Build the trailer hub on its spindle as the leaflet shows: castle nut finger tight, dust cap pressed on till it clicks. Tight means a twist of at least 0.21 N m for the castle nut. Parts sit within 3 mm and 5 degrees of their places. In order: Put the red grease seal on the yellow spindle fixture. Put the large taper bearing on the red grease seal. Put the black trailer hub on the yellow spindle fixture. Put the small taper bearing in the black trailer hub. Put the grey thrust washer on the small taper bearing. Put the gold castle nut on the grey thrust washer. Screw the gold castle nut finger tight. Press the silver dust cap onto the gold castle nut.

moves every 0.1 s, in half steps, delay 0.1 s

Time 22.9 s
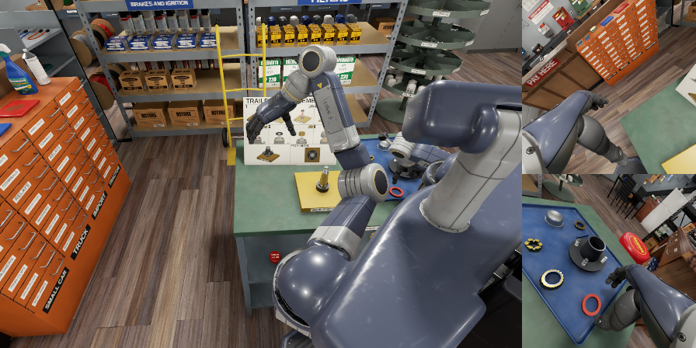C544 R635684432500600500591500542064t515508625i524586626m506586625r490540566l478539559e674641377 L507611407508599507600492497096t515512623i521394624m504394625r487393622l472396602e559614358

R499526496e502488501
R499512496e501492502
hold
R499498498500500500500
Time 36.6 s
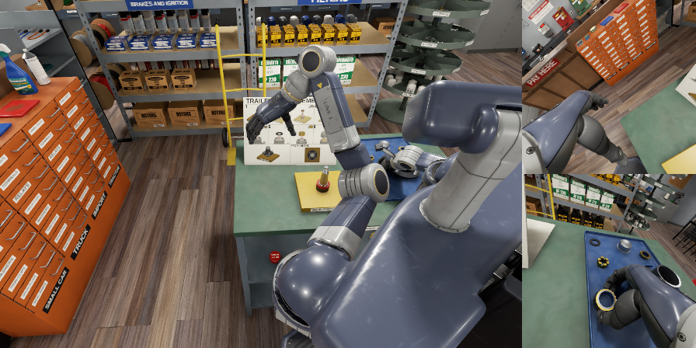C544 R623699458474596513543500590041t515517624i524572625m506574625r490540565l479539559e678636370 L507611407508599507600492497096t515512623i521394624m504394625r487393622l472396602e559614358

R497452497i500494499m500493498r500500497
R491434492t500505499m500494499r500500497l501501498e504460507
R471416486t500503500i500496500m500496500r500500497l500500498e501448518
R450410479t499497502i500500501m500501502r500500505l500499504e498450528
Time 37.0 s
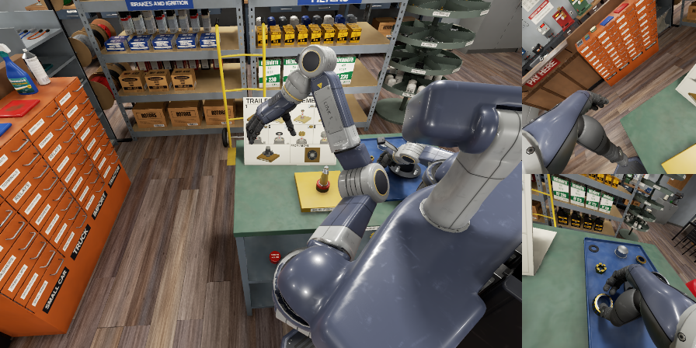C544 R622689458474596513543500590023t516529623i523566624m506567623r490540561l479540556e679630371 L507611407508599507600492497096t515512623i521394624m504394625r487393622l472396602e559614358

R462444484t499499502i500498501m500498502
R486482494t499501501i500497501m500497501l500500504
Rt500505500i500496500m500495500
R501500498t500506500i500495500m500495500
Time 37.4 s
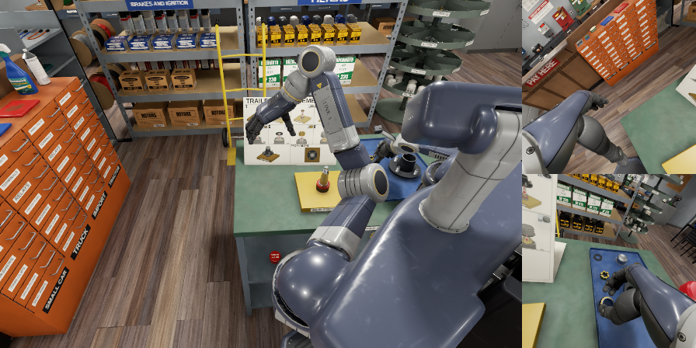C544 R615677455474596513543500590021t515528625i523564626m506565625r490540566l479539559e679623375 L507611407508599507600492497096t515512623i521394624m504394625r487393622l472396602e559614358

R499498496t500505500i500494500m500495500
Rt500504500i500495500m500495500
Rt500505500i500494500m500495500
Rt500505500i500494500m500495500
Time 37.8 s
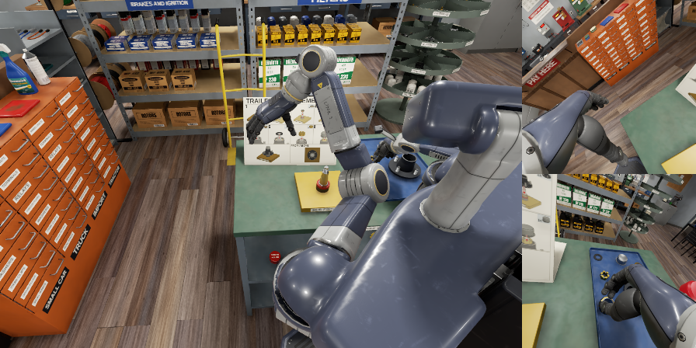C544 R615677455474596513543500590008t515534624i524557626m506558625r490540566l479539560e679623375 L507611407508599507600493497096t515512623i521394624m504394625r487393622l472396602e559614358

Rt500505500i500494500m500495500
R501496498t500505500m500495500
R501490498t500502499i500497499m500499499
R499478498t500507498i499496498m500497498r500500499l500500499
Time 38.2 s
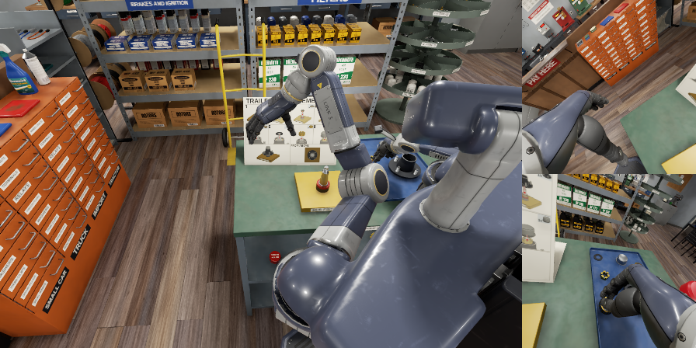C544 R615677455474596513543500590000t515540625i524551626m506552626r490540566l479539560e679623375 L507611407508599507600492497096t515512623i521394624m504394625r487393622l472396602e559614358

R499460496t501511497i499495498m499495498r500500497l500500497
R499448496t501509498l501500497
R504454499499496496500t500503499i499498499m500498500r500500497e500468500
R511472503498492492500l501500498e498466501
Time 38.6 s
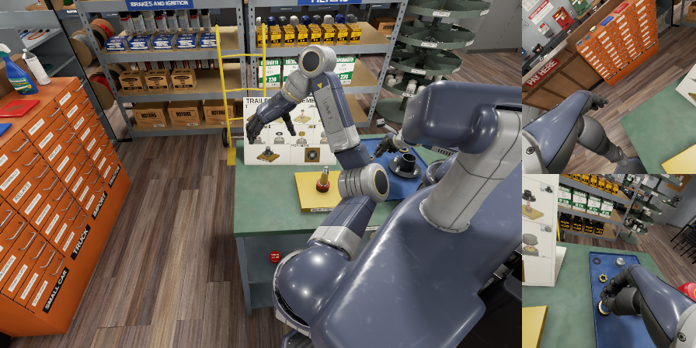C544 R616668455475596512543500590000t515543624i524550625m506550625r490540563l479539557e679617375 L507611407508599507600492497096t515512623i521394624m504394625r487393622l472396602e559614358

R516504506495488489500t500494500i501507501m501508501l500500499e499486502
R521536507494486487500t500479501i503522502m501522501r500500502l500500502e501508502
R523558508494484485500t500468501i501530502m501532501l500500502e501516504
R523568508496484485500t500473499i500525499m499522499e500520506
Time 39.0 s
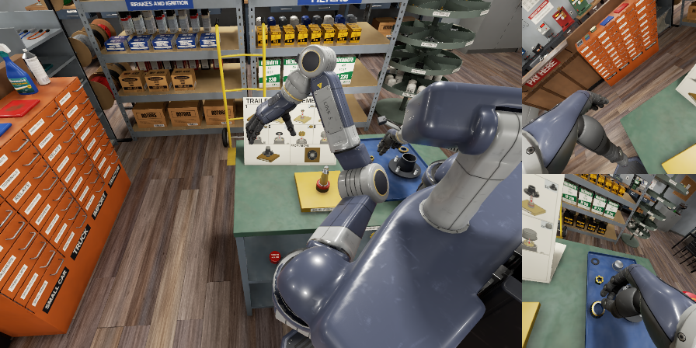C544 R619670457481598507536500593009t515535625i525559627m507559626r490540562l479539556e679616375 L507610407508599507600492498096t515512623i521394624m504394625r487393622l472396602e559614358

R514566504497490488500t500485499i498515498m499514499r500500502l500500502
R506558500498496494500
R501542498
R501524496
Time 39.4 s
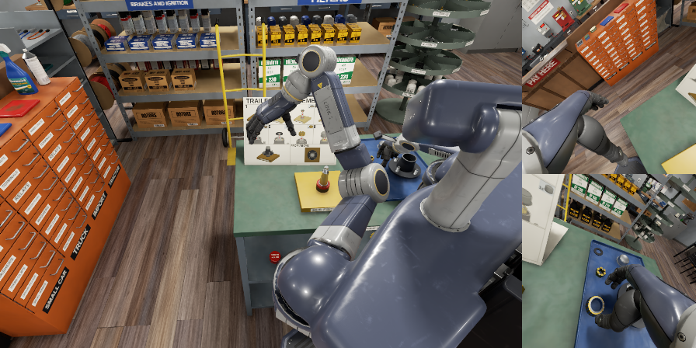C544 R623686458489599503528500596061t515509625i524585626m506585626r491540566l479539559e678623376 L507611407508599507600492497096t515512623i521394624m504394625r487393622l472396602e559614358

R499510496
hold
hold
hold
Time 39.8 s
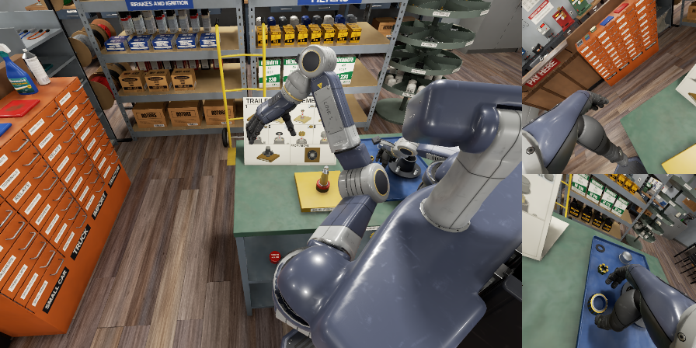C544 R623688458489599503528500596062t515508625i524585626m506585626r491540566l479539559e678624376 L507611407508599507600492497096t515512623i521394624m504394625r487393622l472396602e559614358

hold
R501508498
R501520498
R499532498e497514505
R499538498
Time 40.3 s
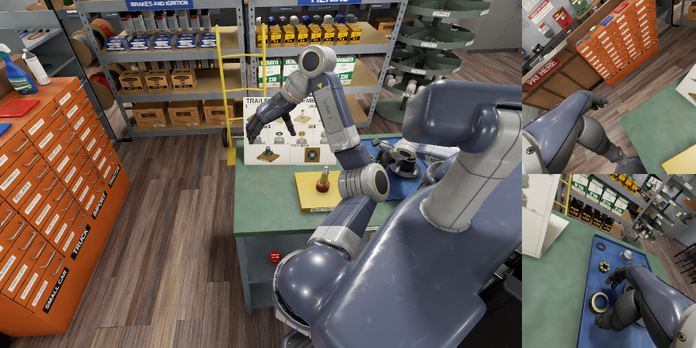C544 R623692458489599503528500596062t515508625i524585626m506585626r491540566l479539559e678626376 L507611407508599507600492497096t515512623i521394624m504394625r487393622l472396602e559614358

R499532498
R499524498t500505500i500496500m500496500
R501514498i500495500m500495500
R499504496t500505500i500495500m500495500
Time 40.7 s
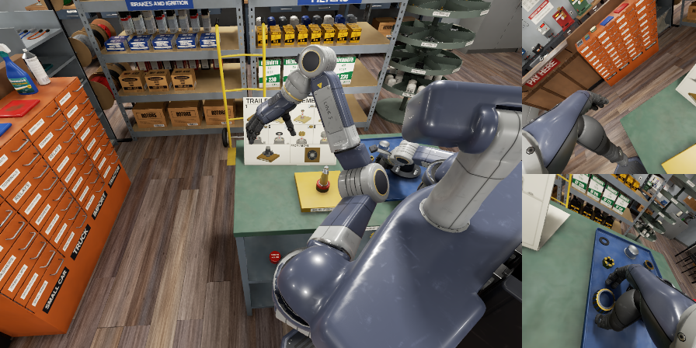C544 R623699458489599503528500596055t515512625i524582626m506582626r491540566l479539559e677631377 L507611407508599507600492497096t515512623i521394624m504394625r487393622l472396602e559614358

Rt500504500i500495500m500495500
Rt500504500i500495500m500495500
R499498498t500504500i500495500m500495500
Rt500504500i500495500m500494500
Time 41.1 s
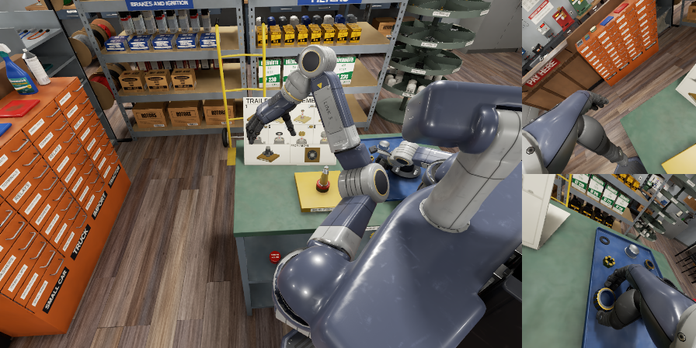C544 R623699458489599503528500596046t515516625i524577626m506577626r491540566l479539559e677631377 L507611407508599507600492497096t515512623i521394624m504394625r487393622l472396602e559614358

Rt500499500i500494500m500494500
Rt500501500i500499500m500499500
Rt501510498i499497499m500496498r500500499l500500499
Rt501521496i499494498m500493497r500500497l500500497
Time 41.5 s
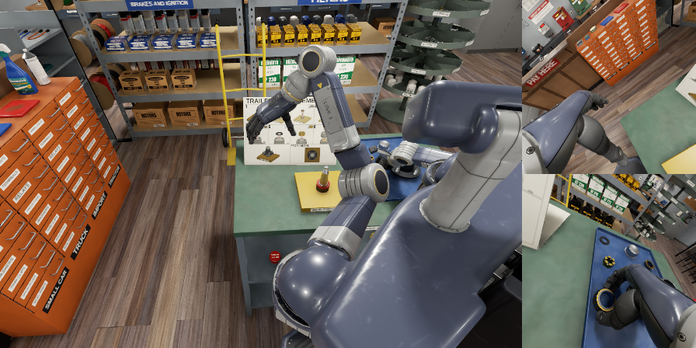C544 R623699458489599503528500596044t515515625i524573626m506574626r491540566l479539559e677631377 L507611407508599507600492497096t515512623i521394624m504394625r487393622l472396602e559614358

Rt502526494i499490497m500489496
R499492498t501523495i499489498r500500497l501501497
R499486498t501523495i499488498m500488497r500500497l501501498
R499482498l501501498
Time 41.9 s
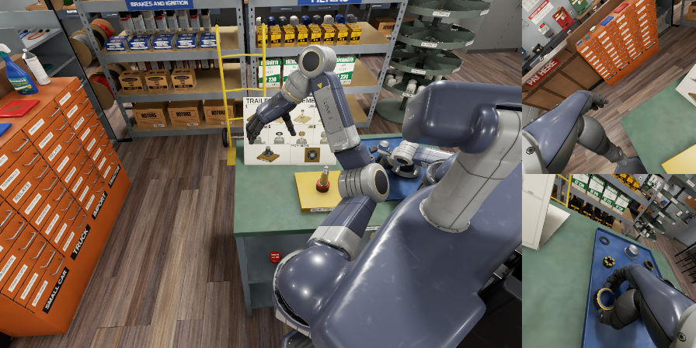C544 R623698458489599503528500596040t515518624i524573625m506574625r491540562l479540556e677630377 L507611407508599507600492497096t515512623i521394624m504394625r487393622l472396602e559614358

R499480496r500500497l500500498
R501480496
R501482498t502524495m499488496r499501497l500500498
hold
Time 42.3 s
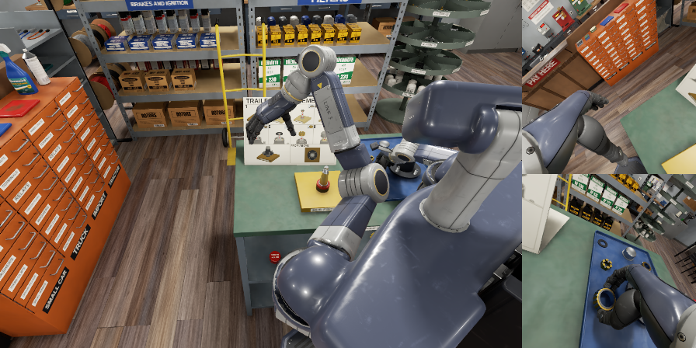C544 R623695458489599503528500596040t515518624i524572625m507573626r491540559l479540553e677628377 L507611407508599507600492497096t515512623i521394624m504394625r487393622l472396602e559614358

hold
Rr500501499l500501499
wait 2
R499486496t503524495r500501499l500501499
R497474497e501478504
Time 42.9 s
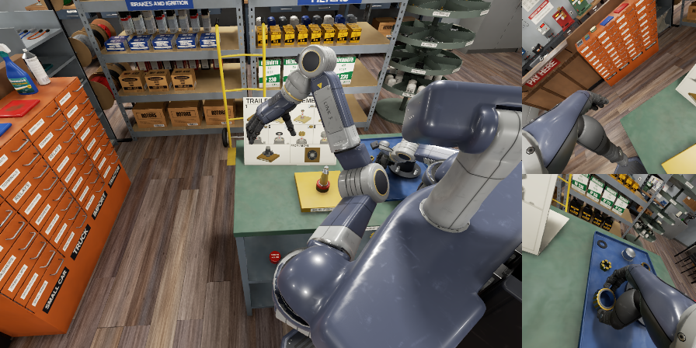C544 R623694458489599503528500596040t515518624i524573625m506573625r490541557l478541552e678628376 L507611407508599507600492497096t515512623i521394624m504394625r487393622l472396602e559614358

R497454497
R492434494
R471418486500498500500e496454509 Le500500500
R448410478e490448524
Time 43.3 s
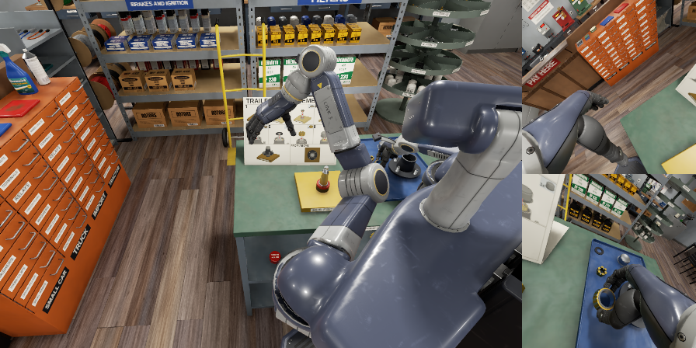C544 R622683458489599503528500596040t516518624i524573625m506573625r490542556l478542551e678622377 L507611407508599507600493497096t515512623i521394624m504394625r487393622l472396602e559614358

R423420470500498500500e481452541
R404436463500498500500e469460559
R394452458500496500500e460470570
R390462457e447474582
